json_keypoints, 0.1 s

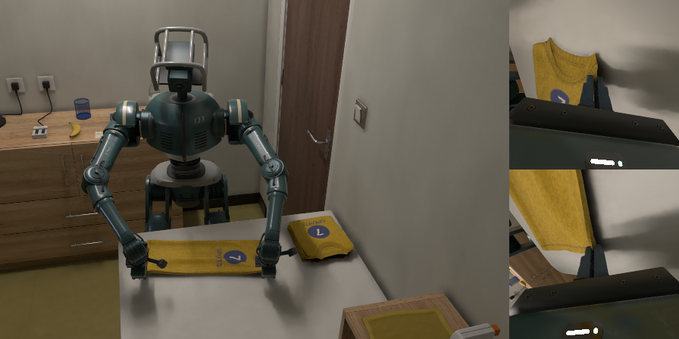R 473 -150 806, -50 3 -86, 86 -6 -50, 4. L 501 288 807, -50 4 -86, 86 -4 -50, 5. Base. Camera 1902 52 2077, -85 11 -51, 11 99 3
{"right": {"points": [533.1, -154.3, 909.5, 462.7, -149.7, 811.7, 483.1, -151.1, 799.9]}, "left": {"points": [561.7, 282.4, 910.7, 512.2, 287.1, 800.8, 490.8, 288.2, 813.2]}, "base": [0.0, 0.0, 0.000]}

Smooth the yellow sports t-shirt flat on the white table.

{"right": {"points": [535.2, -155.6, 910.1, 468.9, -150.6, 809.7, 486.3, -152.0, 800.1]}, "left": {"points": [563.8, 283.0, 911.7, 518.5, 287.0, 799.8, 495.1, 288.3, 812.5]}, "base": [-0.1, 0.1, 0.000]}
